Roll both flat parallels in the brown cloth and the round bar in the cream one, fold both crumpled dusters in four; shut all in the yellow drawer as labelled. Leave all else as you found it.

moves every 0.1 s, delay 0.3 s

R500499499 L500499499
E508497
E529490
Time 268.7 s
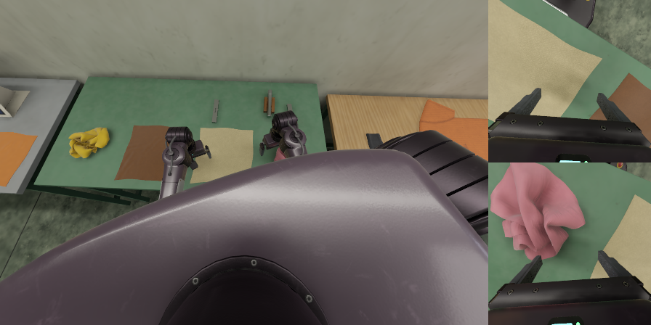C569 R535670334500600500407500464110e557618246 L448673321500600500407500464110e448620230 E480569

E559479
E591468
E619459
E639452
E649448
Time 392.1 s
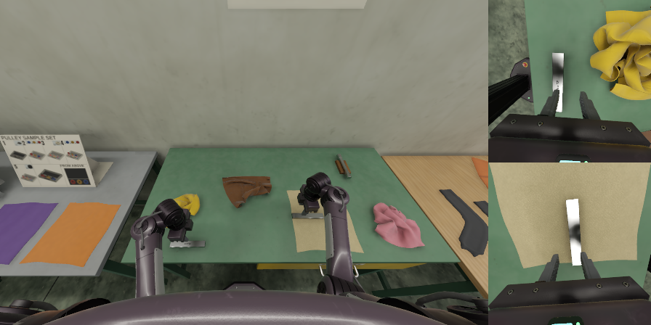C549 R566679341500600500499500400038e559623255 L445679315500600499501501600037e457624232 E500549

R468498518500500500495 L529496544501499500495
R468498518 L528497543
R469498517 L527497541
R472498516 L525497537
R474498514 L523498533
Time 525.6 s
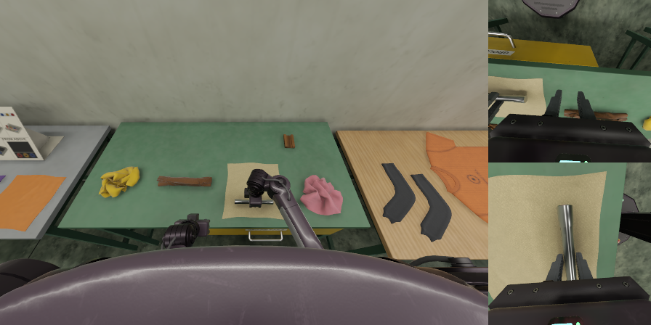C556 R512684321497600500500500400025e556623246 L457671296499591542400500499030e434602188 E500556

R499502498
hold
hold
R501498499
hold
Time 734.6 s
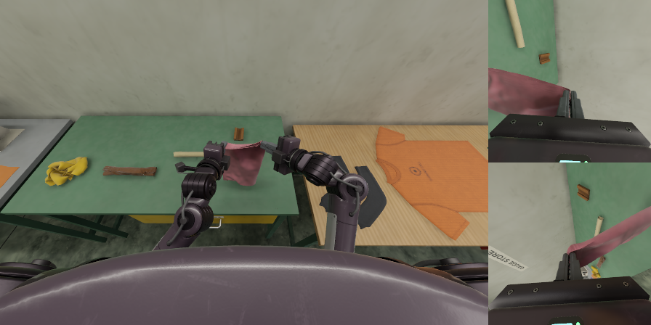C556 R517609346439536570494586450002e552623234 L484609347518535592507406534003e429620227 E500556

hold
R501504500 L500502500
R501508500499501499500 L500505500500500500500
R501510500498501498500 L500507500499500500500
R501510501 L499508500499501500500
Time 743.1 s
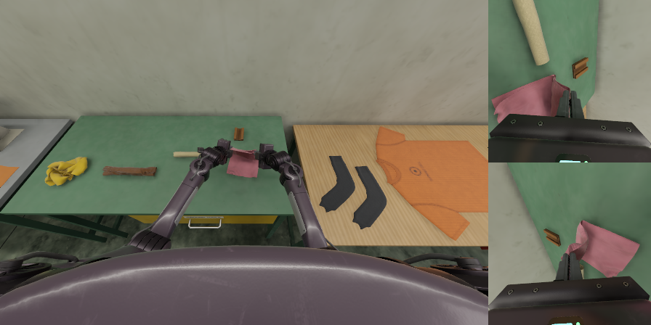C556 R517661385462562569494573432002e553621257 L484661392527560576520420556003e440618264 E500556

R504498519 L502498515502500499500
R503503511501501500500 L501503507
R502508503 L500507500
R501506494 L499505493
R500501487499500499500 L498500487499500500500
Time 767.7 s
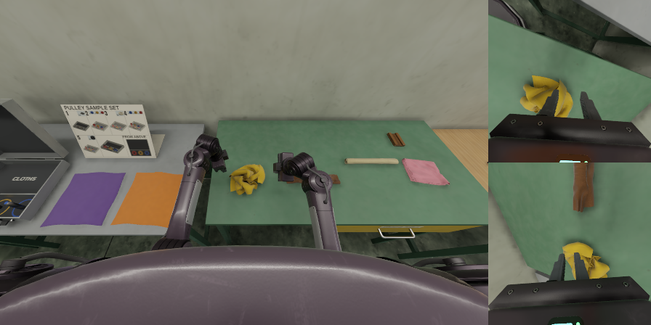C556 R537657351481586547500548412017e557623238 L477664358514597520472485595042e455620259 E500556

R503500498 L510502496495491496500e507497509
R502500499500500501503 Le499497512
R500499499 L500499499499499500500e496497511
Le495496510
Le493496511
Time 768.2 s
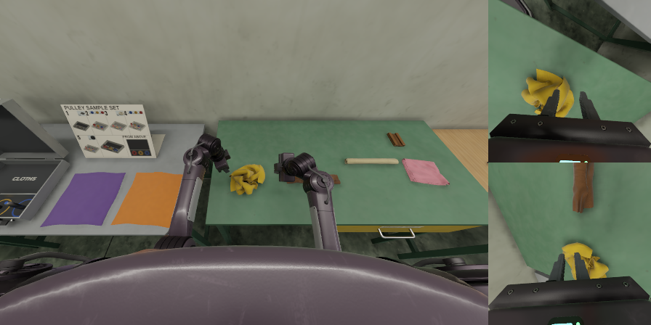C556 R538657351480586546500547412020e555623238 L480665357517597516462492592039e456619262 E500556

Le492497512
L501500498500500499500e493497512
R501500499501499500500 L506501497497495497500e501496509
R502500499501498500500 L511502496494490495500e509496507
R503500498 L509501496495492496500e505496507
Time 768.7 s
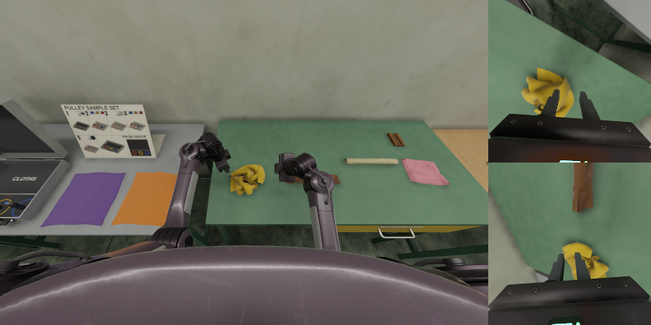C556 R538657351480586546500547412020e555623238 L480665357517597516461492592039e453617267 E500556

Le498497508
R500499499500500500503 L500499499500499500497
R500499498 L505501497497494498500e501498506
R502500498500499500500 L511502496494490495500
L509501497496492496500
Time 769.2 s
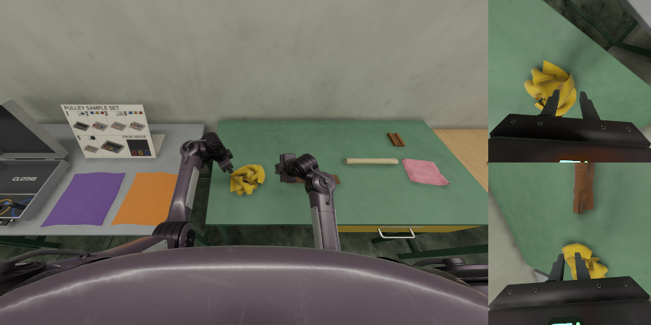C556 R539658350479586547501548412020e554623238 L483666356520597512452499587039e455616269 E500556

Le496497507
L501499498500499500500
R501499498501499500500 L504500497497495497500e500496507
R502499498 L510502495494490495500
R502500498500499500500 L509501497495492496500
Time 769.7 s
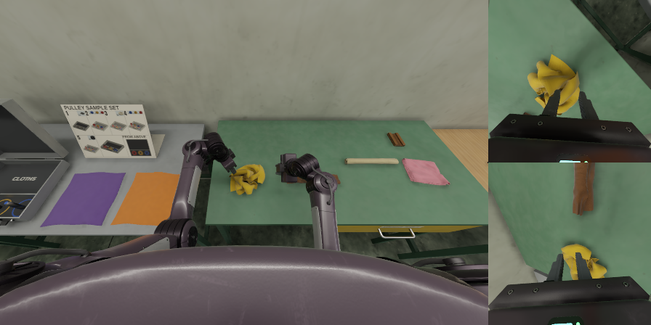C556 R539658350478586546502548412023e553623238 L486667355524597509442507582036e456615271 E500556

L504500498e495497507
R500499499500500500503 L501499499500499500497e489497509
R501499499 L504501497497495498500e497498506
R502500498500499500500 L510502495494490495500e506498503
L509500496496492496500e502498504
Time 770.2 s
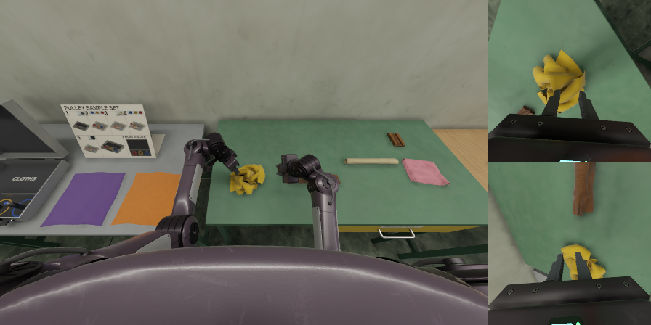C556 R540658350478586546503548413023e553623238 L490668355528596506435515574036e456614274 E500556

R501499498500499500500 L504499498499497499500e493497507
L500499499499499500500e491497508
R501499499501499500500 L505501497497494497500e501498503
R502500498501499500503 L511502496494489495497
R503500497500499500500 L515502495493487494500
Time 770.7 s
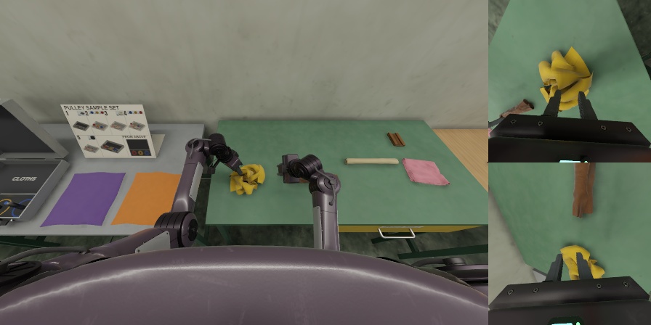C556 R541658349477586546505548413026e551623238 L493668354532595503428522566033e456613275 E500556

R504500498500498500500 L516502495492486494500e503498502
R504501498 L516503494492486494500e498498504
R503500498501498500503 L514502496493486494497e498499503
R503500498 L514502496493486494500e499500501
R503500498500498500500 L514502495493486493500e499499501
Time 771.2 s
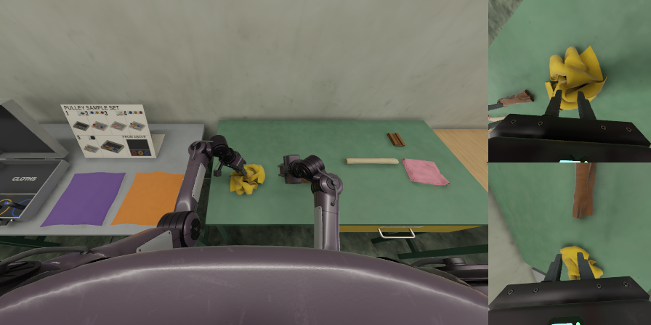C556 R543658349476585546507549413029e550623239 L500670352541591500419537545030e458612275 E500556

R503500497 L514502495492487493500e499500500
R504500498500499500503 L514502496492487494497e499500500
R503500498501498500500 L515502497493486494500e499501499
R503499498 L514502496493487494500e498501498
R502500497500499500500 L508501497496492496500e499501500
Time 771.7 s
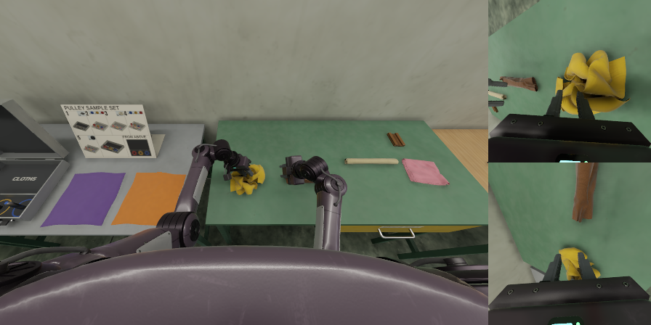C556 R545659348474585546509549413035e548623240 L509672350552586499416551516024e459613274 E500556

hold
hold
hold
L499499498
hold
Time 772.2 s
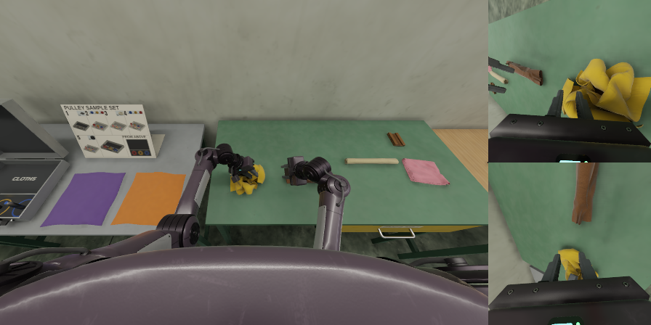C556 R546659348473585546511550414035e547622240 L514672350558582501418558499024e458614273 E500556

R500499500
hold
hold
hold
L502505499500500498500
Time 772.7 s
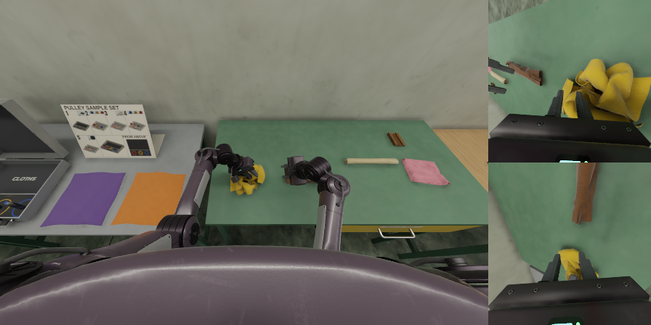C556 R546659348473585546511550414035e547622240 L513672349558582501418558499024e458614273 E500556

L505512498500500496500
L506514497500500495500
L506512497500500495500
L506510498
L505509499501500498500
L505508498
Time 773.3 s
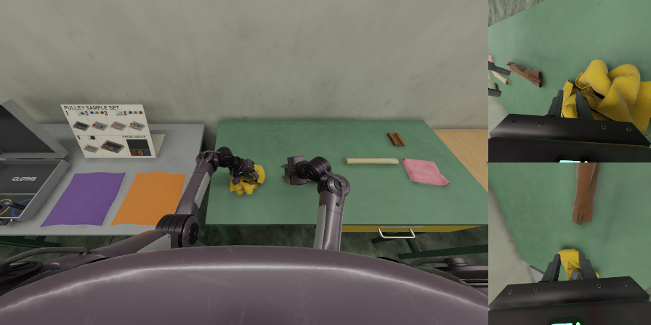C556 R546659348473585546511550414035e547622240 L516678349563578500422563499024e457614273 E500556

L505507498
L505505499
L504504499
L504504499
L504503499
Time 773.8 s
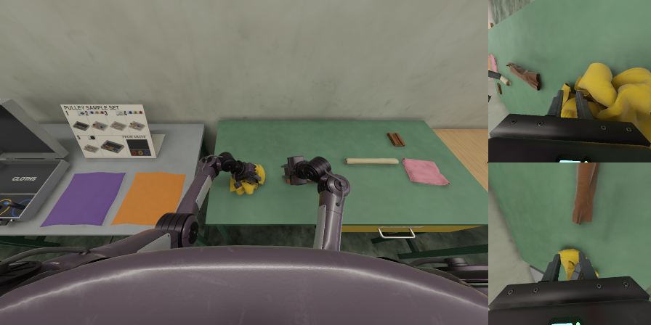C556 R546659348473585546511550414035e547622240 L519683349564577501423564500024e458613274 E500556

L502501499
hold
L500500498500500500497
hold
hold
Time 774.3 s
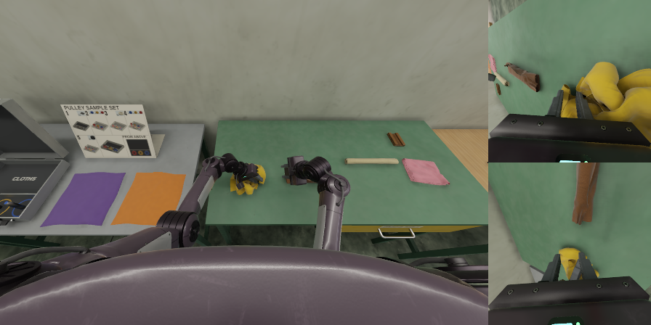C556 R546659348473585546511550414035e547622240 L521684349564577501423564500024e458613275 E500556

hold
L500500498500500500496
hold
L499499499
hold
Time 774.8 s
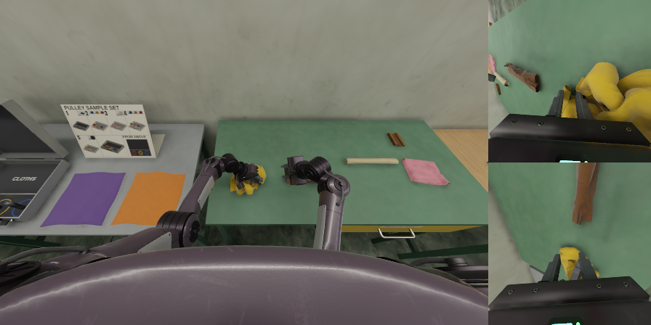C556 R546659348473585546511550414035e547622240 L521685349564577501423564500019e458613275 E500556

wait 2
L500499499500500500503
L500499499500500500490
L501500499500500500490
L501502498500500500497
L501504498
L502504498500500500495
L501503498
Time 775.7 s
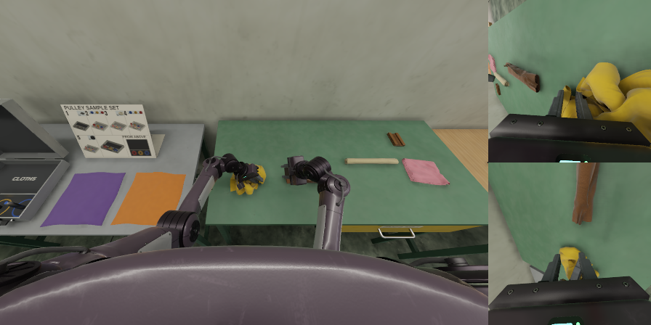C556 R546659348473585546511550414035e547622241 L521685349564577501423564500018e458613275 E500556

R500500500 L502503498
L502503498499500500493
hold
L500501499
hold
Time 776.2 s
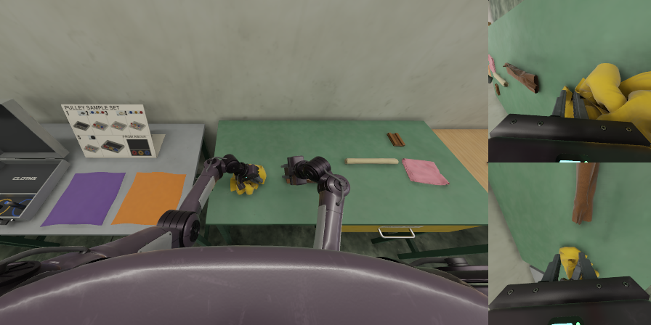C556 R546659349473585546511550414035e548622241 L522686349564577500423564499008e459612276 E500556

hold
hold
L500501499500499500497
hold
L500501499500500500500
L500501499500500500506
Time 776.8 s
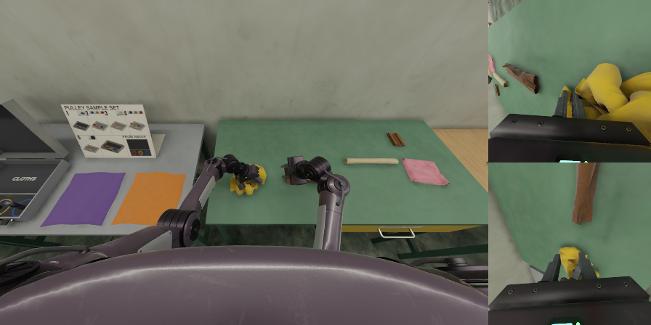C556 R546659349473585546511550414035e548622241 L522686349564577501423564499008e459612276 E500556

hold
hold
hold
hold
L499499498500500500497
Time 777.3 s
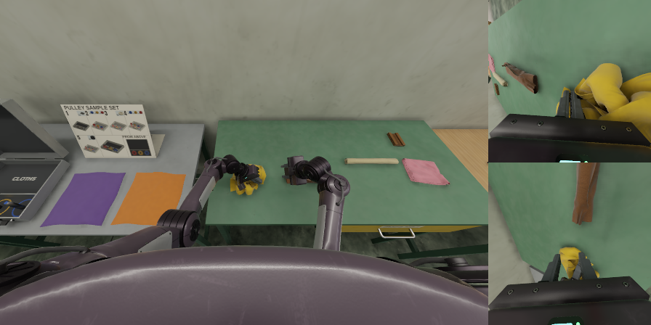C556 R546659348473585546511550414035e548622240 L522686349564577501423564499004e459612275 E500556

hold
hold
hold
hold
hold
hold
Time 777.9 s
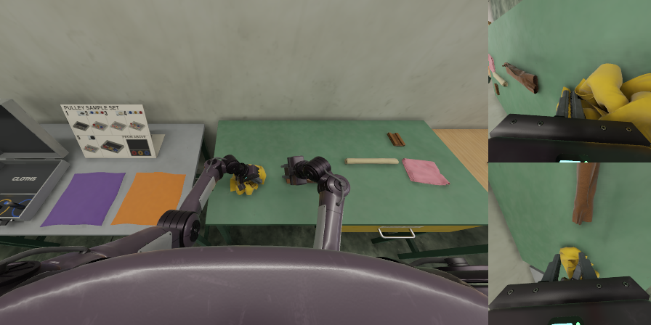C556 R546659348473585546511550414035e547622240 L522686349564577501423564499002e459612275 E500556

hold
L500498499
L500496499500501501500
L499493499500501502500
L499490499501502503500
L500487499501503505500e498497506
L500484499500503506500e497495508
R499499499 L499481499500504507500
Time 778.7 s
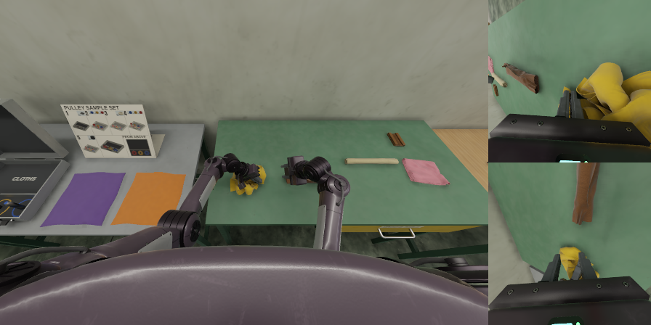C556 R546659348473585546511550414035e547622240 L522683348561579499421561501002e459613275 E500556

L499478499500504508500
L499481499501503507500
L500491498500502504500
L500498498
hold
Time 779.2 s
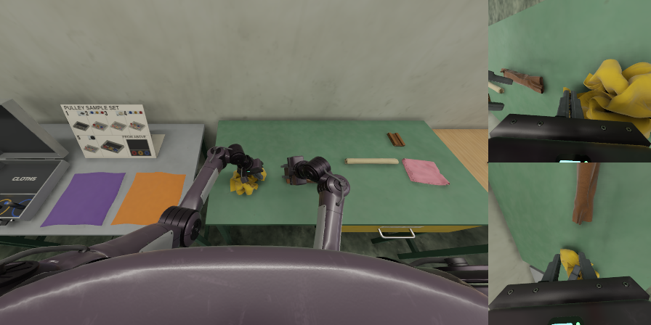C556 R546659348473585546511550414035e547622240 L522674349550586497414550506002e460611277 E500556

hold
hold
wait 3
Re506501503
Re519502504
Re530502504
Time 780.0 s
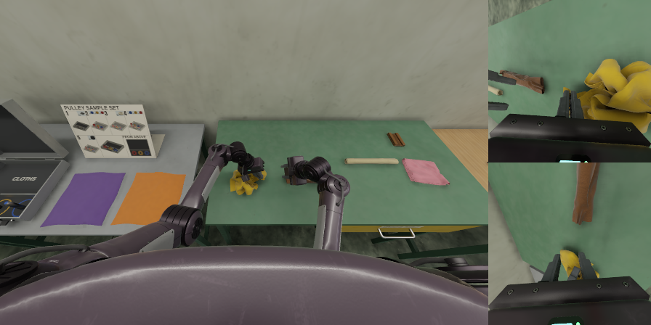C556 R546659348473585546511550414035e548622240 L522674349550587496414550506002e460611277 E500556

Re535501504
R500499499e537499504
Re538497505
Re538495506
Re538492507
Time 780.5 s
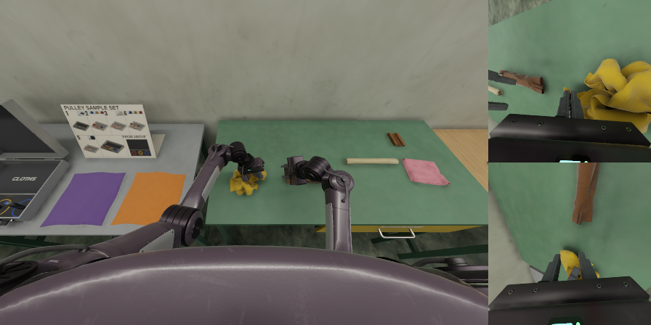C556 R546659348474585546511550414035e563623241 L522674349550587496414550506002e460611277 E500556

Re538490508
Re538488510
Re537486511
Re535483512
Re533481513
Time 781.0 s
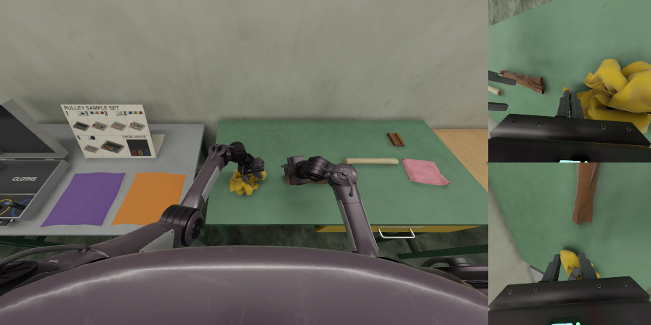C556 R546659348474585546511550414035e584618244 L522674349550587496414550506002e460611277 E500556

R499499498500500501500e529481512 L498497499501501500500
R500496496501502502500e521486504 L495489499504503499500
R501493494501503504500e513492496 L493480500508505498500
R501493492501503505500 L492476500509506498500
R502493492502504504500 L492476500509507498500
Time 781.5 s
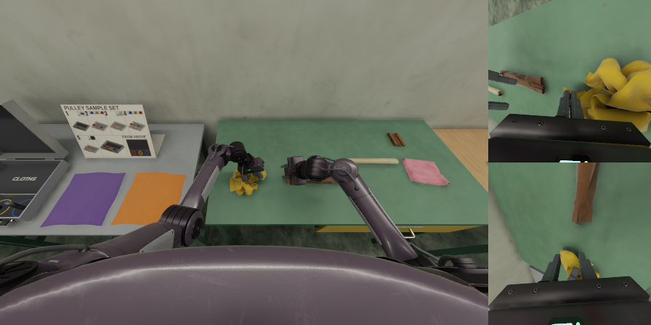C556 R546659348473584546509550414035e601609248 L521672349550587497414550509002e459611276 E500556

R501494493502504504500 L492478500509507498500
R501494494502505505500 L492478500509507498500
R501494494502505505500 L493477501509507498500
R501494494501504504500 L493477500509507498500
R501494493501504505500 L493477500510507498500e490501501
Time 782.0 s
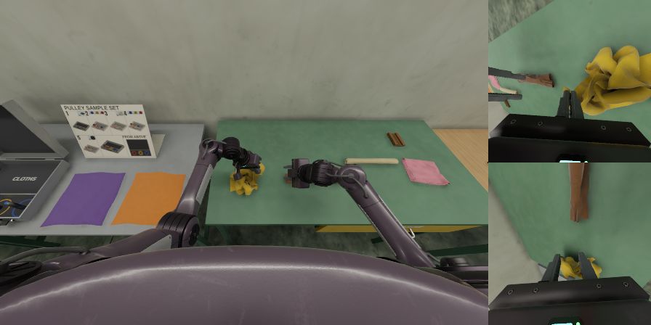C556 R547655344469580552496553415035e604607241 L517658350554584507419549531002e457614273 E500556

R501493493502505505500 L493476501510507497500e481501504
R500494493502505505500 L492476500510507497500e473499507
R499494494502505505500 L492477500510507498500e472498506
R499494494502505506500 L492477500511507499500e475498504
R500495494501504507500 L493477500512506500500e477498503
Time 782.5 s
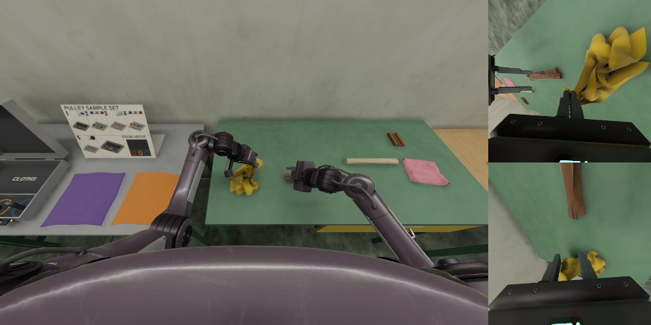C556 R548652341466575557484554418035e605606233 L513646350558580516426544550002e449614274 E500556

R500495494501503508500 L493477500513506501500e477498502
R499494494501504508500 L493476500513506501500e477497502
R499494494501504508500 L492476500513506500500e476496501
R499494494501504508500 L491476500514506500500e475495501
R499494494501504508500 L492477500514507501500e475494501
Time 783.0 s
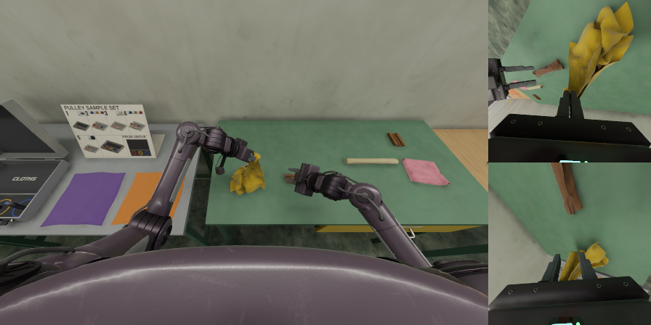C556 R549649339461570560471553420035e604606226 L510634351559576526431531566002e436613275 E500556

R499494494501504508500 L492477500514507501500e475492501
R499495494502504508500 L492476500514506500500e476492499
R499495495502504508500 L493476499514506500500e481495497
R499495494501504508500 L493477499514507501500
R499495494501504508500 L493478500514507501500
